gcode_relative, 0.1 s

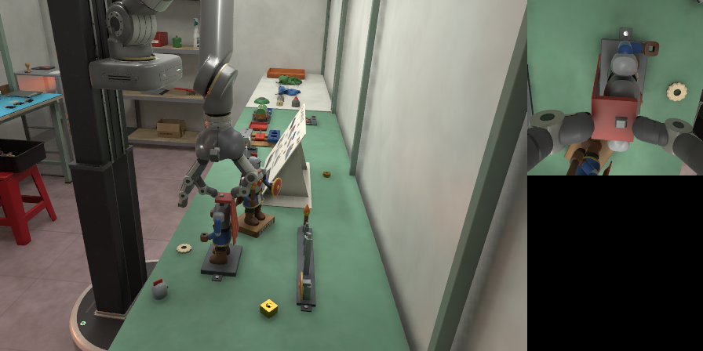R 437 -374 998, 5 0 -100, -100 -7 -5, 32, tips 0 -30 159, 30 95 176, 0 25 161, -30 103 173. Camera 639 -1185 1425, -12 91 -41, 99 14 3

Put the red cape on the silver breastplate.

G91 G1 X0.1 Y0.1 Z-2.0 A0.0 B0.0 C0.0 S17.0
